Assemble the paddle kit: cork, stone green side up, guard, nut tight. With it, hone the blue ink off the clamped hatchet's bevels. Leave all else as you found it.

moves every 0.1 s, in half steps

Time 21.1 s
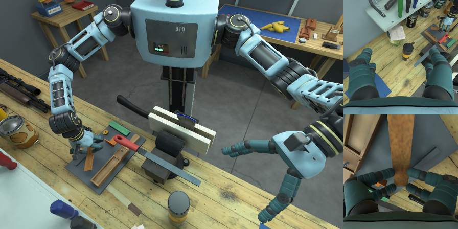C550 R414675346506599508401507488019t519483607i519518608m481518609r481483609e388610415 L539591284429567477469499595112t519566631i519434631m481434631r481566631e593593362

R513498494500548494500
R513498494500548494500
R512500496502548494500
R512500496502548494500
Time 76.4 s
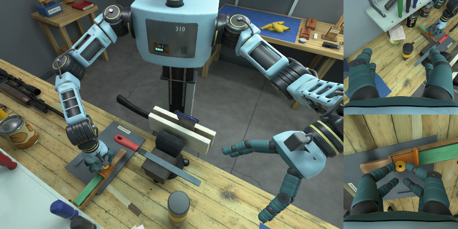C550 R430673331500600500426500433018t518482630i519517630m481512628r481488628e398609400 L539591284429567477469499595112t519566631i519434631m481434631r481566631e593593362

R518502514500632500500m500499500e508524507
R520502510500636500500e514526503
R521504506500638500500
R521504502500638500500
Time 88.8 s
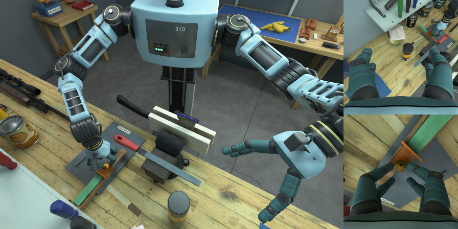C550 R432672332500600500404500473026t518479631i519521631m481521631r481479631e399612401 L539591284429567477469499595112t519566631i519434631m481434631r481566631e593593362

R478502491500352500500
R481506488500358500500
R488508491500398500500t500505499i500490498m500491498r500509498
R493508495t500504500i500496500m500496500r500504500
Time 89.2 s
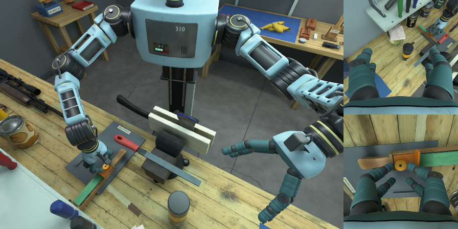C550 R429673330500600500445500416021t518481630i519518631m481518630r481482630e398609400 L539591284429567477469499595112t519566631i519434631m481434631r481566631e593593362

R497506501500484500500t500504499i500492498m500493498r500507498
R500504504500508500500t500511496i500482492m500484493r500516493
R504502510500548500500t500517492i500472486m500475487r500525487
R509502514500590500500t500515494i500475488m500481491r500519491
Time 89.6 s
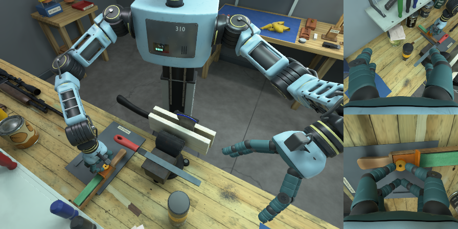C550 R429673330500600500438500422011t518486628i519513629m481506626r481495626e398609400 L539591284429567477469499595112t519566631i519434631m481434631r481566631e593593362

R515502517500620500500t500513496i500479492m500491497r500509497e506522507
R517506516500632500500t500508498i500486494m500493497r500507497
R522506511502636501500m500493497r500507497
R521508506502636501500t500504499i500490496m500497499r500503499
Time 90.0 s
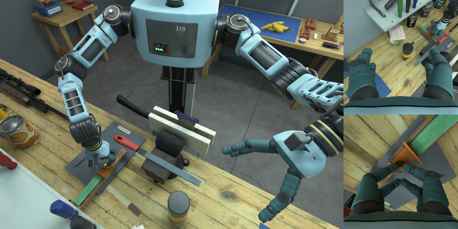C550 R432673332500600499401500484008t518488628i519512629m481506627r481494627e399612401 L539591285429567477469499595112t519566631i519434631m481434631r481566631e593593362

R523508503502638501500t500502500i500494498m500501501r500499501
R522508498500638500500t500500501i500497500m500504502r500496502
R519508495500638500500t500498501i500499500m500505502r500495502
R516508491503636499500t500497502i500501501m500506502r500494502
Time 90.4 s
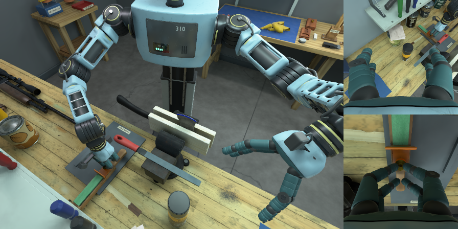C550 R436673331500600499418500558008t518488629i519512629m481510629r481490629e401615401 L539591285429567477469499595112t519566631i519434631m481434631r481566631e592593362

R513508488503636499500t500496502i500502501m500505502r500495502e534526490
R512508486501636498500i500503501m500505501r500495501
R507508483500638500500t500495502
R503508482501638498500i500504502m500503501r500497501
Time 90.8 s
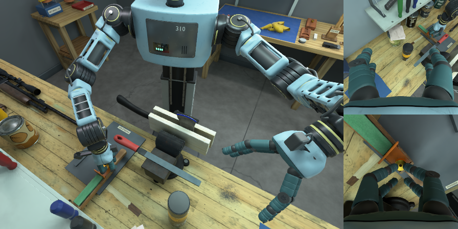C550 R438672328500600499482501598008t518488629i519512629m481515630r481485630e406618399 L539591285429567477469499595112t519566631i519434631m481434631r481566631e592593362

R499508482501638498500
R496508483501630498500t500496501i500502501m500499500r500501500
R496508488501594498500t500495502i500504502m500501500r500499500
R498506495t500493502i500507502m500503500r500497500
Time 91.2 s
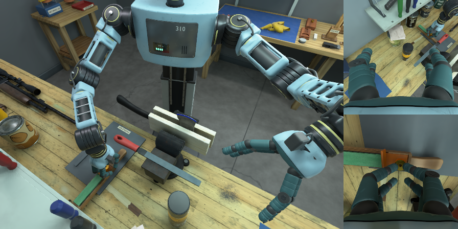C550 R437672325500600500546500589008t518487629i519512629m481516630r481484630e410620397 L539591285429567477469499595112t519566631i519434631m481434631r481566631e592593362

R499500502500506500500t500492503i500509503m500505501r500495501
R500496506500480500500t500491503i500510503r500495501
R500496506500476500500t501492502i500510502
Rm500502500
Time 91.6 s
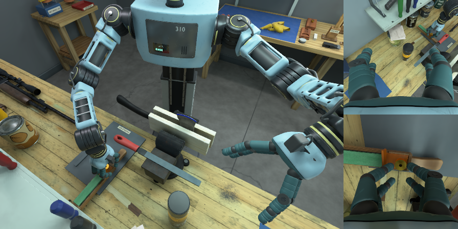C550 R437672325499600500539500592027t519478632i519521631m481520631r481479631e410620397 L539592284429567477469499595112t519566631i519434631m481434631r481566631e592593362

Rt500499500i500501500
Rt500501500
hold
hold
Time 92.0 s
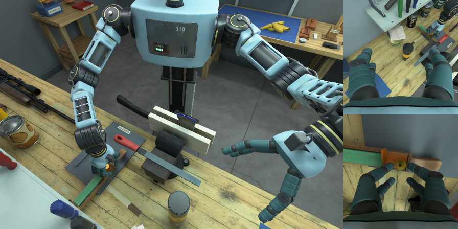C550 R437672326500600500538500592027t519479631i519522631m481521631r481479631e410620398 L539591284429567477469499595112t519566631i519434631m481434631r481566631e593593362

R501498509500452500500
R502498516500404500500
R501498524500368500500
R496498526500356500500e477488510
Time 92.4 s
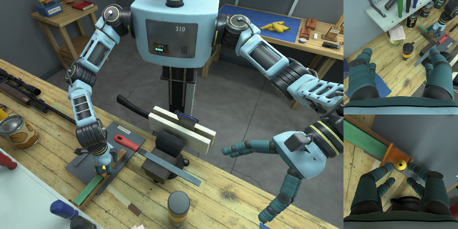C550 R438672328499600500487500599026t519479631i519521631m481521631r481479631e407618398 L539591284429567477469499595112t519566631i519434631m481434631r481566631e593593362

R492500525501352498500
R487500523501352498500
R482500519500352500500
R479498515500352500500
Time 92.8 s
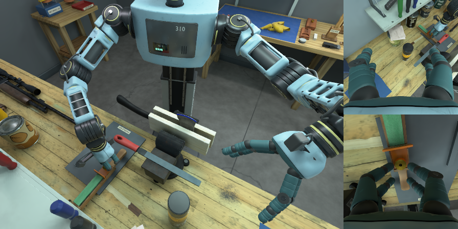C550 R436672331500600500417500556026t519479631i519521631m481521631r481479631e402616400 L539591284429567477469499595112t519566631i519434631m481434631r481566631e593592362

R478498513500350500500
R475498507500350500500
R476500501500352500500
R478500496500352500500
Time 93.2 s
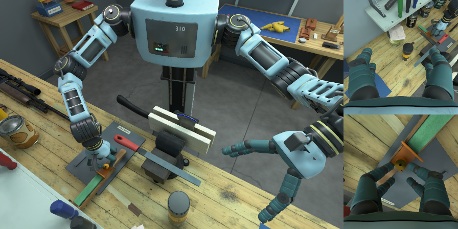C550 R432672332500600500404500473026t519479631i519521631m481521631r481479631e399612401 L539591284429567477469499595112t519566631i519434631m481434631r481566631e593592362

R478502491500352500500
R481504488500358500500t500501500i500499500r500501500
R486508492500398500500t500505498i500493498m500494498r500507498
R493508495t500504500i500496500m500496500r500504500
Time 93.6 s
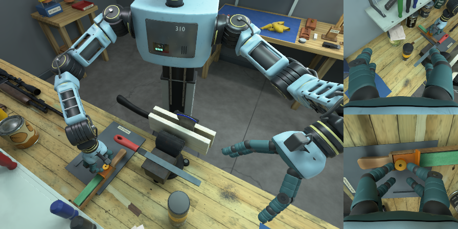C550 R429673330500600500446500416021t519481631i519519631m481519630r481482631e398609400 L539591284429567477469499595112t519566631i519434631m481434631r481566631e593592362

R499506502500484500500t500507498i500490497m500490497r500510497
R500504504500508500500t500513495i500480492m500481493r500519492
R505504509500548500500t500517492i500474487m500476488r500524488e506516502
R510504513500590500500t500513495i500478490m500486493r500514493
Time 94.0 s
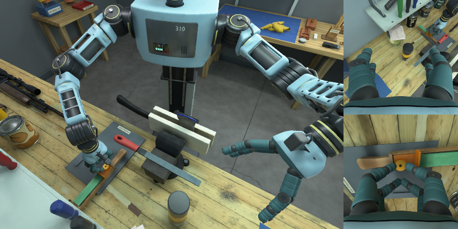C550 R429673330500600499438500422011t519487628i519514629m481506626r481495626e398609400 L539591285429567477469499595112t519566631i519434631m481434631r481566631e593592362

R516504515500620500500t500510497i500483494m500496498r500504498
R518506514502632501500t500505499i500490497m500498499r500503499
R520506510502636501500t500504500i500492498m500499500r500501500
R521508506502638501500t500502500i500495499m500502501r500498501
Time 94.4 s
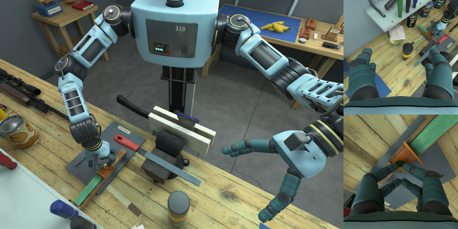C550 R432673332500600499401500484008t519488629i519512629m481507627r481494627e399612401 L539591285429567477469499595112t519566631i519434631m481434631r481566631e592593362

R521508502501638498500t500500501i500498500m500504502r500496502
R520508497501638498500t500499501i500500501m500505502r500495502
R519508495501636498500t500498501i500501500m500506502r500494502
R516508491502636501500t500497501i500502501m500505502r500495502
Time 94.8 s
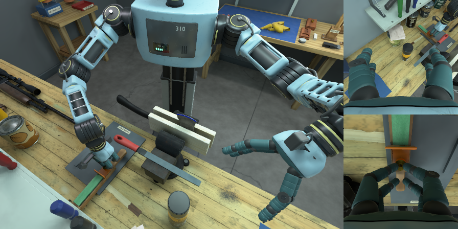C550 R436673331500600499418501558008t518488629i519512629m481512629r481489629e401615401 L539591285429567477469499595112t519566631i519434631m481434631r481566631e592593362

R516508487503636499500i500503501r500496501e535526488
R512508486503638499500t500496501m500503501r500497501
R507508483501638498500t500496502i500504502
R503508482500638500500m500502501r500498501
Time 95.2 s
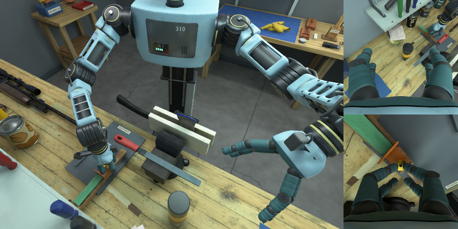C550 R438673328500600499482501598008t518488629i519512629m481515630r481485630e406618399 L539591285429567477469499595112t519566631i519434631m481434631r481566631e592593362

R499508482500638500500t500497502i500502501m500499500r500501500
R496508483501630498500m500499500r500501500
R496508488501594498500t500496501i500504501m500501500r500499500
R498506495501550498500t500493502i500507502m500504501r500496501
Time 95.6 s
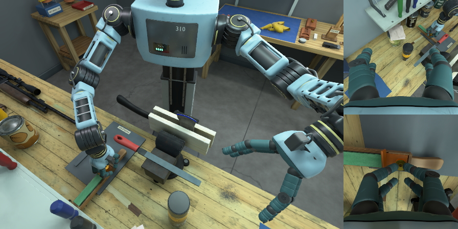C550 R437673325499600500546500589008t518488629i519512629m481516630r481485630e410620397 L539591285429567477469499595112t519566631i519434631m481434631r481566631e592593362

R499500502501506498500t500491502i500509502m500505501r500494501
R501496507500480500500i500510502m500505500
R500496506500476500500t500491502i500510502m500503500r500496500
Ri500505501r500498500
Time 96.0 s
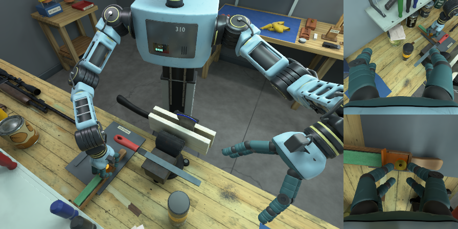C550 R437672325499600500539500592027t518478631i519522631m481521631r481480631e410620397 L539592284429567477469499595112t519566631i519434631m481434631r481566631e592593362

Rt500499500i500501501
R500496504t500501500i500499500
hold
hold
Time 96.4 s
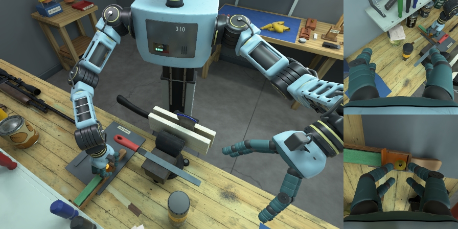C550 R437672326499600500538500593027t518478631i519522631m481521631r481479631e410620397 L539591284429567477469499595112t519566631i519434631m481434631r481566631e593593362

R501500509500452500500
R501500518500404500500
R501498524501368498500e478490511
R496498526501356498500e476490512
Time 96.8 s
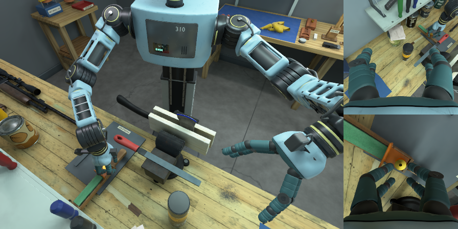C550 R438672328500600500487500599027t518478631i519522631m481521631r481479631e407618398 L539591284429567477469499595112t519566631i519434631m481434631r481566631e593593362

R492498525501352498500
R487500523500352500500
R482500519500352500500
R479500515500352500500
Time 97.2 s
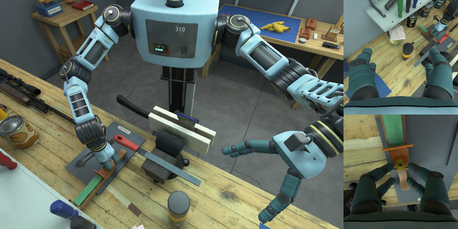C550 R436672331500600500417500555027t518478631i519522631m481521631r481479631e402616400 L539591284429567477469499595112t519566631i519434631m481434631r481566631e593593362

R478500513501350498500
R475498507501350498500
R476498501500350500500
R475498497500352500500
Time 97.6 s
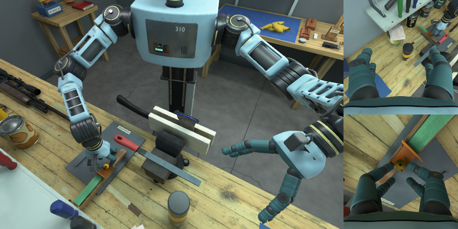C550 R432672332500600500404500473027t518478631i519522631m481521631r481479631e399612401 L539591284429567477469499595112t519566631i519434631m481434631r481566631e593593362

R478502491500352500500
R481506488500360500500t500501500
R488508491500398500500t500505498i500492498m500493498r500508498
R493508495t500504500i500496500m500496500r500504500
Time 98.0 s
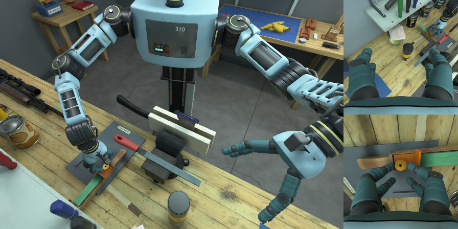C550 R429673330500600500446500416022t518481630i519519630m481518630r481482630e398609400 L539591284429567477469499595112t519566631i519434631m481434631r481566631e593593362

R497506501500484500500t500507498i500489497m500489497r500511497
R500504504500508500500t500515495i500478491m500479491r500521491
R505502509500548500500t500520491i500471485m500473485r500527485
R512502513500590500500t500515493i500476488m500484491r500516491e506518507
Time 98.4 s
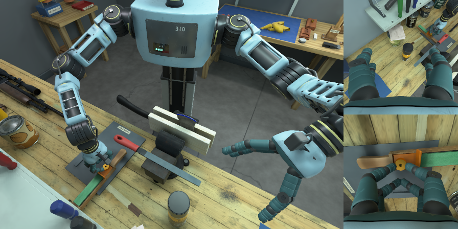C550 R429673330500600500438500422010t518487629i519513629m481505626r481495626e398609400 L539591285429567477469499595112t519566631i519434631m481434631r481566631e593593362

R516504515500620500500t501512496i500481493m500492497r500508497
R520506515500632500500t501507499i500488496m500495499r500505499
R522506509500636500500t501504500i500492498m500498500r500502500
R522508504500636500500t500502500i500495499m500501501r500499501
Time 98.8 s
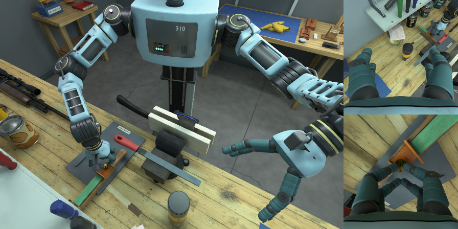C550 R432673332500600499401500483008t518488629i519512629m481507627r481494628e399612401 L539591285429567477469499595112t519566631i519434631m481434631r481566631e592592362

R522508500503638499500t500500501i500498499m500503501r500497501
R521508496503638499500t500499501i500499500m500505502r500495502
R518508492503638499500t501498501i500501501m500505502r500495502
R515508489502636501500t501497501i500502501m500505502r500495502
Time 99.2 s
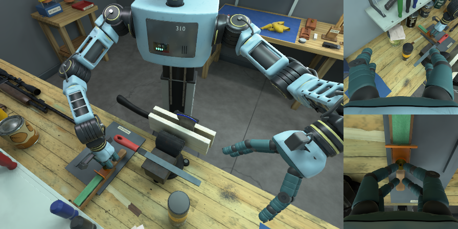C550 R436673331500600500418500557008t518488629i519512629m481511629r481489629e402615400 L539591285429567477469499595112t519566631i519434631m481434631r481566631e592592362

R512508486500636500500t501496501i500503501m500504501r500496501e532526491
R509508484500638500500m500503501r500497501
R505508483500638500500t500496502m500503501
R501508481500638500500i500504502r500498501
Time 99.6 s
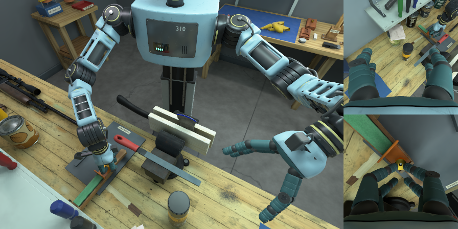C550 R438673328500600499482501598009t518487629i519512629m481515630r481486631e406618399 L539591285429567477469499595112t519566631i519434631m481434631r481566631e592593362

R497508481501638498500r500498500
R493508484501630498500
R493508491501594498500t500495502i500505502m500501500r500498500
R494506498t500493502i500507502m500504500r500496500
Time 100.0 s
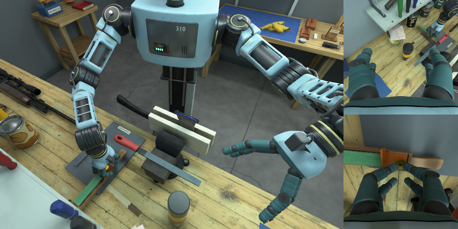C550 R438673325500600499545501589010t518487629i519513629m481516631r481484631e410620397 L539591284429567477469499595112t519566631i519434631m481434631r481566631e592593362

R496502505500506500500t500492502i500509502m500505501r500495501
R497496507500480500500m500505500r500496500
R498496506500476500500t501491502m500503500
Rt501493501
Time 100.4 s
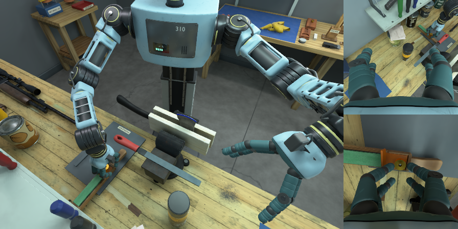C550 R437672325499600500539501592026t518479631i519521631m481521631r481480631e410620397 L539591284429567477469499595112t519566631i519434631m481434631r481566631e592593362

Rt501498500r500499500
Rt500501500
hold
hold
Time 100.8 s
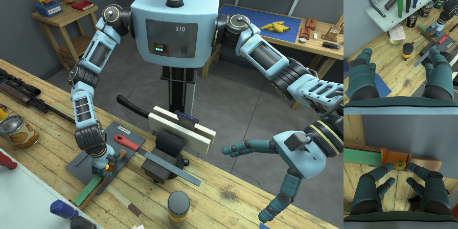C550 R438672326499600500538501593026t519478631i519521631m481521631r481479631e410620397 L539591284429567477469499595112t519566631i519434631m481434631r481566631e593593362

R501500509501452498500
R502500516500404500500
R499498523500368500500e480490507
R494498526500356500500
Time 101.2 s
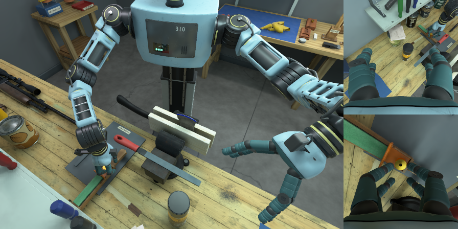C550 R438672328500600500487500599026t519479631i519521631m481521631r481479631e407618398 L539591284429567477469499595112t519566631i519434631m481434631r481566631e593593362

R490498524500354500500
R487500523500352500500
R482500519500352500500
R481498516501352498500
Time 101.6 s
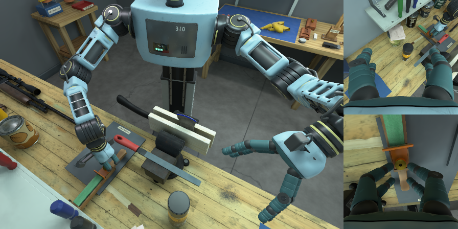C550 R436672331500600499417500555026t519479631i519521631m481521631r481479631e402616400 L539591284429567477469499595112t519566631i519434631m481434631r481566631e593593362

R478498511503352499500
R476498506500352500500
R476500501500350500500
R475500497500350500500
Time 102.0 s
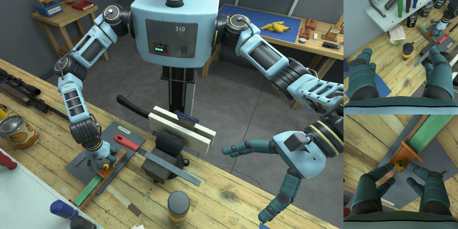C550 R432672332500600500404500473026t519479631i519521631m481521631r481479631e399612401 L539591284429567477469499595112t519566631i519434631m481434631r481566631e593593362

R480502492500352500500
R481504488500360500500t500501500i500499500
R488508491500400500500t500505498i500493498m500493498r500507498
R493508497500444500500t500504500i500496500m500496500r500504500
